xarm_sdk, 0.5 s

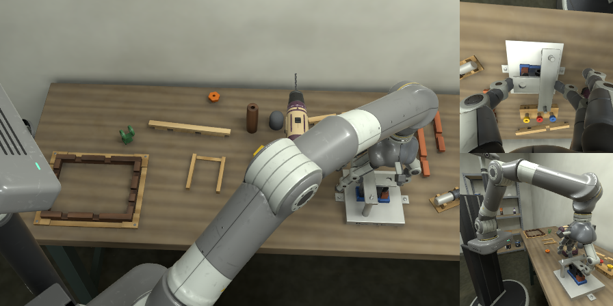R 695 -29 101, -4 2 -100, -71 70 4, 76, tips 0 -55 176, 30 95 176, 0 44 178, -30 95 176. Base. Camera -69 -349 1282, 38 43 -82, 74 -67 -1
arm.set_servo_cartesian([694.8, -29.0, 101.4, 177.8, -0.6, -134.6])
arm.set_gripper_position(424)
arm.move_thumb(0.0, -55.0, 175.9)
arm.move_index(30.3, 95.2, 175.9)
arm.move_middle(0.0, 44.2, 177.9)
arm.move_ring(-30.3, 95.2, 175.9)
base.move(0.0, 0.0, 0.0)

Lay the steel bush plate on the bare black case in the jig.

arm.set_servo_cartesian([695.3, -28.1, 111.6, 177.7, -0.7, -134.6])
arm.set_gripper_position(468)
arm.move_thumb(0.0, -58.4, 175.9)
arm.move_index(30.3, 94.9, 176.0)
arm.move_middle(0.0, 48.2, 178.0)
arm.move_ring(-30.3, 94.9, 176.0)
base.move(0.3, 0.0, 0.0)
